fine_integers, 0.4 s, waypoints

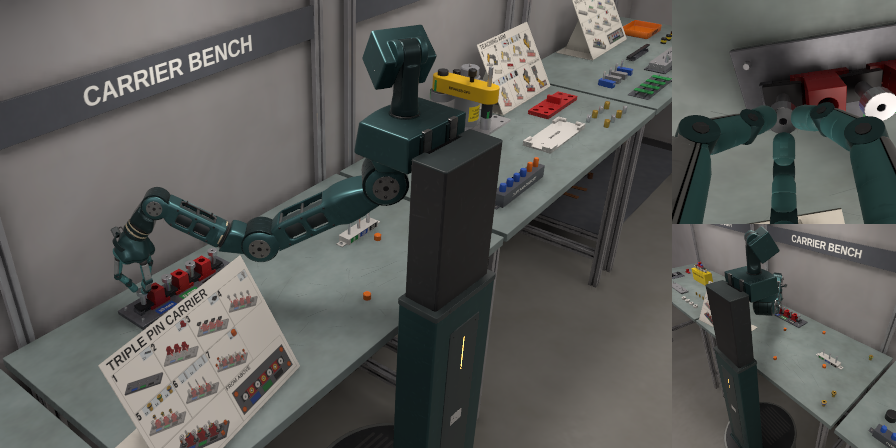R 515 426 87, 0 0 -100, -57 -82 0, 14, tips 0 -16 152, 14 8 152, -13 8 152. Base. Camera -882 1165 1174, 59 -62 -52, -73 -69 -1
51522,42613,8658,29961,-9380,-45,1442,0,-1562,15231,1352,781,15239,-1324,765,15228,0,0,0

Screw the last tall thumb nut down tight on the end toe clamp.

51620,42710,8879,31355,-1345,-48,1417,0,-1561,15256,1273,693,15211,-1324,765,15328,-9,2,1
